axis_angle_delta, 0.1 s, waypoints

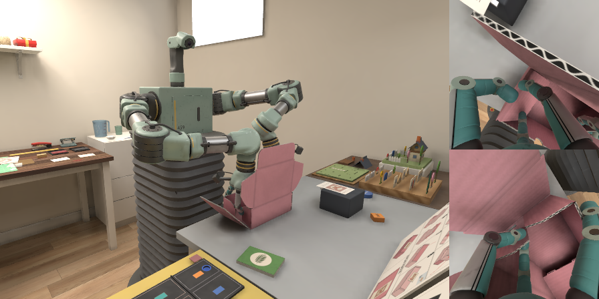R 487 -71 839, -8 3 -100, -30 95 5, 60, tips 0 -5 143, 85 49 138, -10 6 145. L 517 120 888, 28 18 -94, 85 -51 15, 55, tips 0 -3 145, 17 -9 108, -71 -46 145. Base. Camera 1034 -678 1236, -70 67 -22, 69 72 1

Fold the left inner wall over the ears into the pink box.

right position: 0.2 -0.1 -0.3; rotation: 0.12 0.55 0.83 0.3; gripper: 4.4; thumb: 0.0 0.6 -0.3; index: -0.8 -0.4 0.6; middle: 1.0 -0.6 -0.6
left position: 0.0 -0.1 -0.9; rotation: 0.94 -0.23 -0.24 3.1; gripper: 5.3; thumb: 0.0 0.3 0.1; index: 0.0 0.0 0.0; middle: 0.2 0.1 0.1
base: 0.0 0.0 0.0
